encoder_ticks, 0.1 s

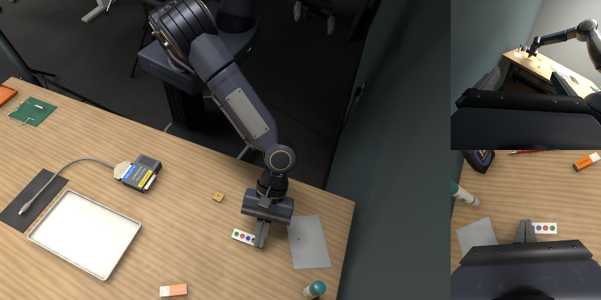R joints 26 52 5 70 103 -46 97, 596 -545 29, 21 -58 -79, -94 -33 0, 1. L joints 21 27 -3 133 86 69 31, 394 98 198, 43 -90 -7, -84 -42 33, 110. Torso joints 470. Camera 650 -744 695, -34 45 -82, 82 58 -2
2346,2645,2100,2839,3215,1530,3148,1,2284,2352,2015,3567,3032,2836,2402,110,470

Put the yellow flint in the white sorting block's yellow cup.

2346,2649,2100,2835,3215,1531,3149,0,2284,2352,2015,3567,3032,2836,2402,110,470
